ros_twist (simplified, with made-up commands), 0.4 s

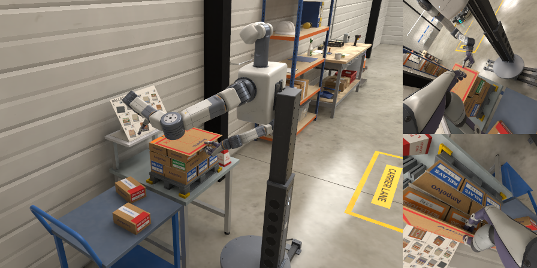R 386 -29 284, 99 -7 13, 14 16 -98, 10, tips 15 32 124, 25 55 125, 8 58 125, -10 42 56, -22 41 51. L 508 324 488, 11 -5 -99, 55 83 2, 96, tips 15 28 114, 21 -121 114, 4 -122 115, -13 -122 112, -28 -118 91. Base. Camera -537 1579 1202, 47 -78 -41, -86 -51 -1

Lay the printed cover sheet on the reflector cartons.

right_twist: {linear: {x: -0.019, y: 0.001, z: 0.000}, angular: {x: 0.00, y: 0.00, z: 0.00}}
right_gripper: {position: 0.016}
right_thumb: {thumb_x: 0.000, thumb_y: 0.007, thumb_z: 0.000}
right_index: {index_x: -0.003, index_y: 0.002, index_z: -0.001}
right_middle: {middle_x: -0.005, middle_y: -0.002, middle_z: 0.000}
right_ring: {ring_x: 0.000, ring_y: -0.008, ring_z: 0.014}
right_little: {little_x: 0.002, little_y: -0.005, little_z: 0.013}
left_twist: {linear: {x: 0.000, y: 0.000, z: 0.000}, angular: {x: 0.00, y: 0.00, z: 0.00}}
left_gripper: {position: 0.096}
left_thumb: {thumb_x: 0.000, thumb_y: 0.000, thumb_z: 0.000}
left_index: {index_x: 0.000, index_y: 0.000, index_z: 0.000}
left_middle: {middle_x: 0.000, middle_y: 0.000, middle_z: 0.000}
left_ring: {ring_x: 0.000, ring_y: 0.000, ring_z: 0.000}
left_little: {little_x: 0.000, little_y: 0.000, little_z: 0.000}
cmd_vel: {linear: {x: 0.000, y: 0.000}, angular: {z: 0.000}}
